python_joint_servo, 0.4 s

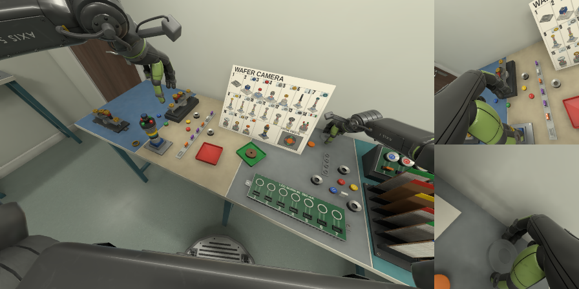R joints 83 51 -107 53 -101 35 -146, 638 -487 15, 1 0 -100, 94 -33 1, 55, tips 15 11 124, 24 81 125, 6 82 125, -10 40 66, -22 39 60. L joints 132 51 -109 112 -93 74 -119, 482 198 313, 0 0 -100, -100 1 0, 63, tips 15 -7 125, 24 -85 126, 6 -86 126, -10 -41 66, -22 -39 60. Torso joints 432. Base. Head 6 50. Camera 100 7 546, 63 6 -77, 10 -99 0
right.servo_j([1.453, 0.886, -1.869, 0.929, -1.761, 0.617, -2.545])
right.gripper.move(0.055)
right.move_thumb(0.015, 0.011, 0.124)
right.move_index(0.024, 0.081, 0.125)
right.move_middle(0.006, 0.082, 0.125)
right.move_ring(-0.010, 0.040, 0.066)
right.move_little(-0.022, 0.039, 0.060)
left.servo_j([2.306, 0.882, -1.908, 1.954, -1.616, 1.299, -2.078])
left.gripper.move(0.063)
left.move_thumb(0.015, -0.007, 0.125)
left.move_index(0.024, -0.085, 0.126)
left.move_middle(0.006, -0.086, 0.126)
left.move_ring(-0.010, -0.041, 0.066)
left.move_little(-0.022, -0.039, 0.060)
torso.move(0.432)
base.move(0.000, 0.000, 0.000)
head.move(0.101, 0.880)

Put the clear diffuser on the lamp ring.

right.gripper.move(0.039)
right.move_thumb(0.016, 0.026, 0.123)
right.move_index(0.023, 0.076, 0.125)
right.move_middle(0.006, 0.075, 0.124)
right.move_ring(-0.010, 0.040, 0.063)
right.move_little(-0.021, 0.039, 0.057)
left.move_ring(-0.010, -0.040, 0.065)
